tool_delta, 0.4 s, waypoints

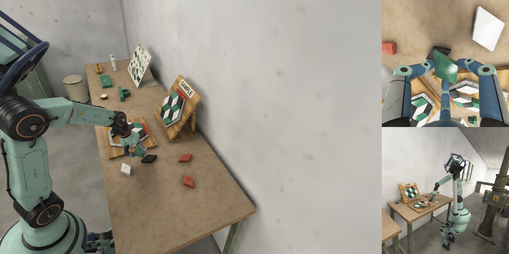R -243 788 761, 26 95 19, -87 14 47, 48, tips 0 -31 146, 30 16 146, -27 16 147. Base. Camera 871, 2 63 77, 100 -3 0

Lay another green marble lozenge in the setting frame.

R425589510489515473485t500510497i484493495m516495495 B500500500
